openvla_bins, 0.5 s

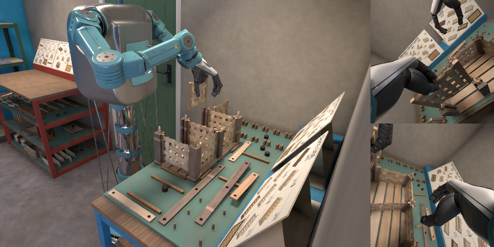R 85 -123 973, -2 90 43, 97 -8 22, 50, tips 15 14 125, 21 79 126, 4 79 126. L 68 -209 1184, 2 92 40, -80 -22 56, 1, tips 15 -38 124, 23 -54 126, 7 -54 126. Base. Camera 655, 2 -90 -43

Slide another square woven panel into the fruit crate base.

128 128 128 128 128 128 132 128 128 128 128 128 128 128 128 128 126 132 129 128 130 128 0 128 128 128 128 128 128 128 128 128 128 128 128
